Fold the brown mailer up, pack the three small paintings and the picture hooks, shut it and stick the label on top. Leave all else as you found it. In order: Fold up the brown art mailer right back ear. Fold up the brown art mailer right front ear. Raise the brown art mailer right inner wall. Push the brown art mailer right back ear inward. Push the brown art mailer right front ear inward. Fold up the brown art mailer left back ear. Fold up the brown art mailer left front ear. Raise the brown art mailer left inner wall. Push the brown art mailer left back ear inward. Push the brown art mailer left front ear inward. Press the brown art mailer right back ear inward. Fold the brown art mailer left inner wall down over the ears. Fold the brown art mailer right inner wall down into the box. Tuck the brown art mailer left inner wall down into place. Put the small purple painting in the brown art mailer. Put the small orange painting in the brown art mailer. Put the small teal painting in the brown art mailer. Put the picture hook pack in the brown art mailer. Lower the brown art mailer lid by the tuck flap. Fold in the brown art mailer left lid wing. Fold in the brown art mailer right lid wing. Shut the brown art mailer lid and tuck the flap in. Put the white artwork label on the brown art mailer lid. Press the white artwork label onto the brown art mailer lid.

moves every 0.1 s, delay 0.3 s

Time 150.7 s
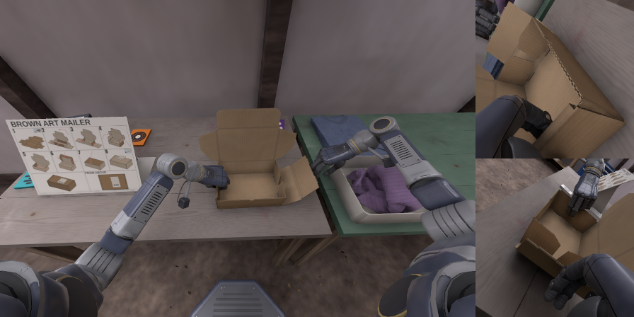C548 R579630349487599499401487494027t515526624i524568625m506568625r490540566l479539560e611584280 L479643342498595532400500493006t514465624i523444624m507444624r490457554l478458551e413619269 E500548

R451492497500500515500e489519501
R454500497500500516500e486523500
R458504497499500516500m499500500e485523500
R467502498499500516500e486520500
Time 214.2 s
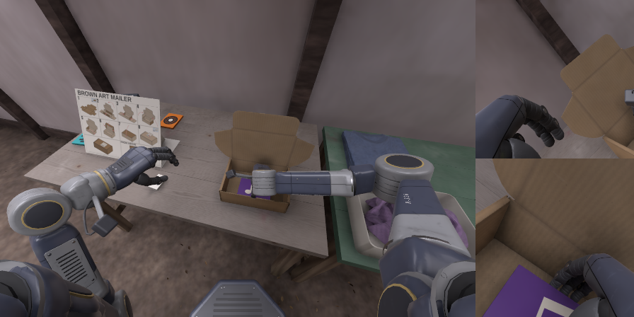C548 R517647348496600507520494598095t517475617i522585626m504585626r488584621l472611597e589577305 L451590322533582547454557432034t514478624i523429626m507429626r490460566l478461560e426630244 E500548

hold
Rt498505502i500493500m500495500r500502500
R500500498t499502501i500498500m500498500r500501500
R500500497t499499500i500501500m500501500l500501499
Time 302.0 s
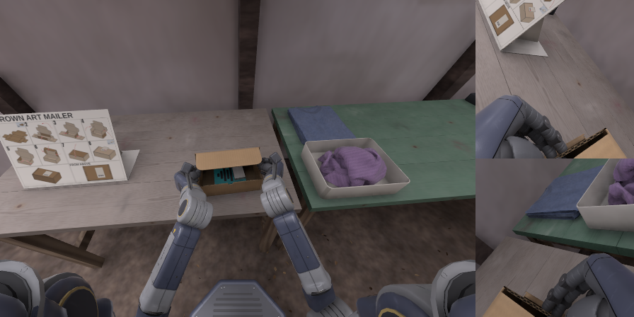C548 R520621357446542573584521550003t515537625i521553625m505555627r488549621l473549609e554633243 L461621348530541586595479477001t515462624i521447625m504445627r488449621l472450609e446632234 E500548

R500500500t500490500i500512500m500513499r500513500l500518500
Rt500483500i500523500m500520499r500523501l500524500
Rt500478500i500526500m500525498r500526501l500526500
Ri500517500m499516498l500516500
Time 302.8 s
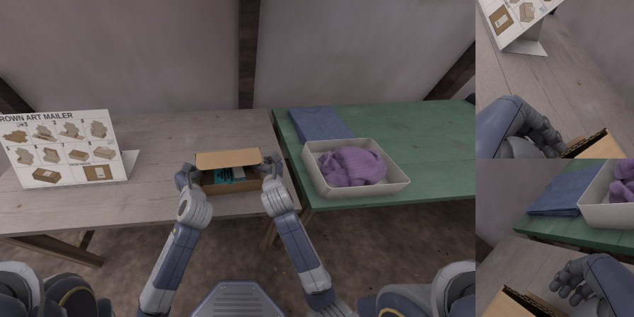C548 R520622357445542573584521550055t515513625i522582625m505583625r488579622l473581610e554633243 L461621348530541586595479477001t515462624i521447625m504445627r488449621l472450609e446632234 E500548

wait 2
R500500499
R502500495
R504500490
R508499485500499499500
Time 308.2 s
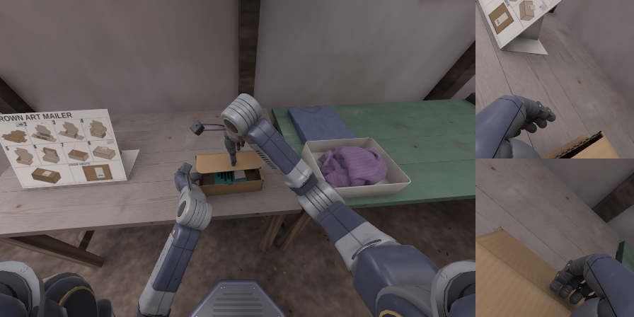C548 R494605349502599489486512598058t515511624i521584625m504583625r488583622l473585609e553600304 L461622346531542586595479477096t515509624i521398625m504398625r488397622l472399604e447632232 E500548

L470496485498518508500
L469495495498520509500
L473494507498522510500
L476493513498523510500
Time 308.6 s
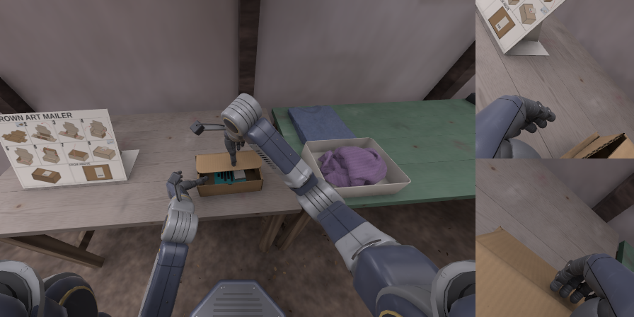C548 R494605349502599489486511598058t515511624i521584625m504584625r488584622l473586609e552600305 L456621338538545581593481467096t515509624i521398625m504398625r488397622l472399604e454628217 E500548

L478492520497526512500
L479491529496531514500
L490491539497531513500
L505494546498526511500
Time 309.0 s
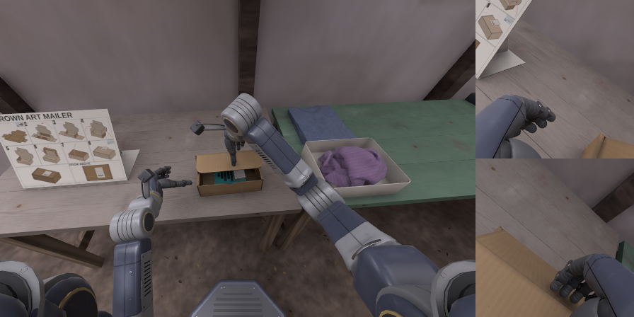C548 R494605350502599489486511598059t515510624i521584625m504584625r488584622l473586609e553600305 L445619339554553565579492440096t515509624i521398625m504398625r488397622l472399604e453630223 E500548

L517497549498522510500
L522498550498520510500
L523499551498519510500e479476554
L523499551498519509500
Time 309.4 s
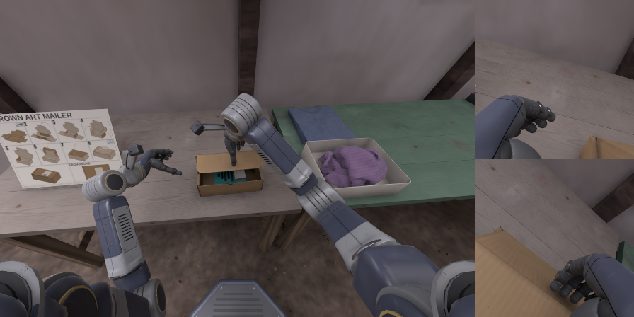C548 R494605349502599489486512598059t515510624i521584625m504584625r488584622l473586609e553600304 L441617354565567535548500412096t515509624i521398625m504398625r488397622l472399604e441631254 E500548

L524501549498518508500
L528504547499516508500
L533510539500511506500
L539517530500505503500
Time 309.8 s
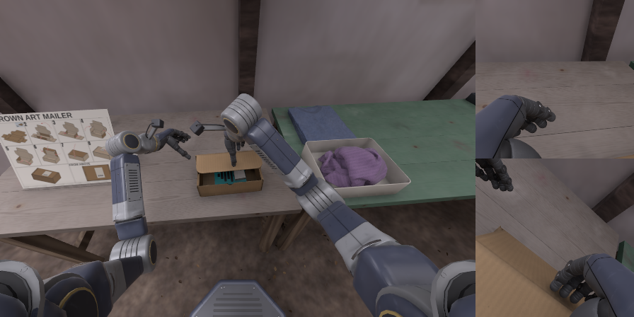C548 R494605349502599489486511598059t515510624i521584625m504584625r488584622l473586609e553600304 L449617376563577512518501402096t515509624i521398625m504398625r488397622l472399604e432621278 E500548

L542524523
Rt501501501 L543526520501499501500
L538528514
L531529507
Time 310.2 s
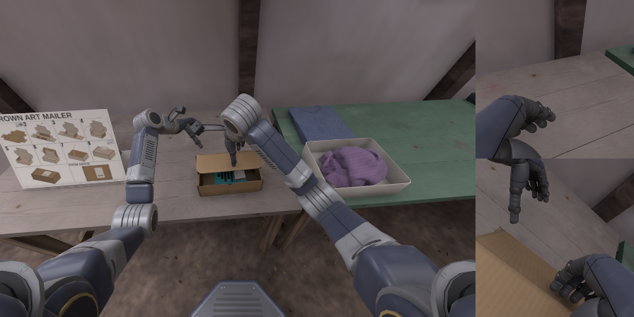C548 R494605349502599489486512598059t515510624i521584625m504584625r488584622l473586609e553600304 L462621392558581500500499400096t515509624i521398625m504398625r488397622l472399604e433609294 E500548

L522526501
L514520498
Rt500500499 L507512498
hold
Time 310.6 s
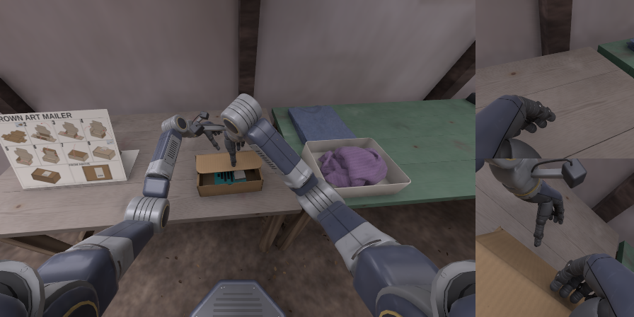C548 R494605349502599489486511598059t515510625i521584625m504584625r488584622l473586609e553600304 L478633399558582500500500400096t515509624i521398625m504398625r488397622l472399604e440608297 E500548

L501500498
hold
hold
hold
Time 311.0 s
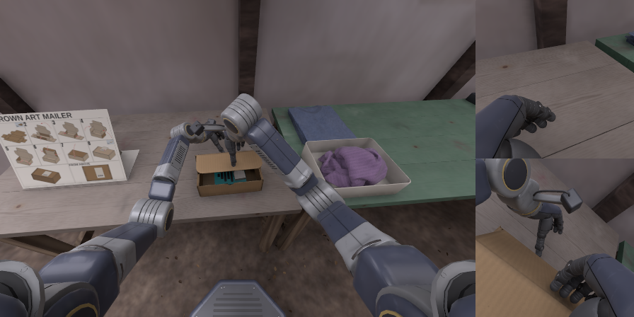C548 R494605349502599489486511598058t515511624i521584625m504584625r488584622l473586609e553600304 L482639399558582500501500400096t515509624i521398625m504398625r488397622l472399604e442609296 E500548

R500502497502501500500 L501499497500501500500
R500504495505501500500 L503499494500502500500
R499505494506502501500i500499501m500499501 L503499492500502500500
R499506494507502501500t500500501 L503499492500502500500
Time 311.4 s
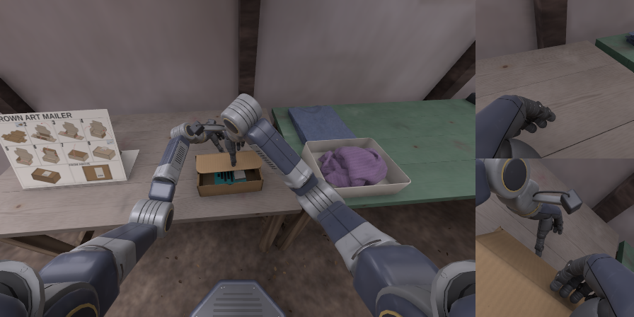C548 R494605349502599489486511598059t515510624i521584625m504584625r488584622l473586609e553600304 L482639399558582500501500400096t515509624i521398625m504398625r488397622l472399604e442610295 E500548

R500509494513501501500
R500513494519501502500
R500515496521500503500
R500516498520500503500e518524471
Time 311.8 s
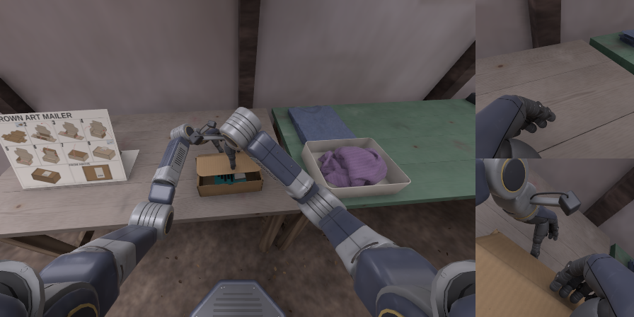C548 R494607348500600500488500599059t515510624i521583626m504583626r488584622l473586609e554603301 L483639396558582499498500400096t515509624i521398625m504398625r488397622l472399604e442611294 E500548

R500515502515500502500
R499514507509500501500t501501500
R499513511502500500500t502501500
R499512512498500499500i500500499 Lt501501500
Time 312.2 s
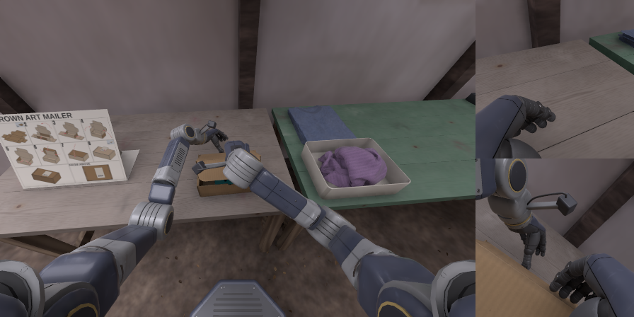C548 R493613348497596529489471595058t514510625i521583626m504583626r488584622l473586609e561614291 L483639397558582499498500400095t515508624i521398625m504398625r488397622l472399604e442611294 E500548

R499510512496500499500
R499508510496500500500t502503500
R500509504501500501500i500501500 Lt501501499
R500510498507500501500t502505499 Lt501502499
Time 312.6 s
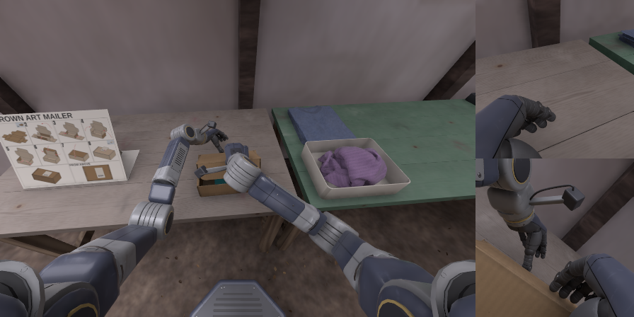C548 R493618352497595530489470595060t514508625i521582626m504583626r488584622l473586609e562616288 L483639397558582499498500400095t515508624i521398625m504398625r488397622l472399604e442611295 E500548

R501510494511500501500
R502510491512500501500t501506499
R501509490512500501500t501506500m500500499e507515473
R501507491510500501500e506512478
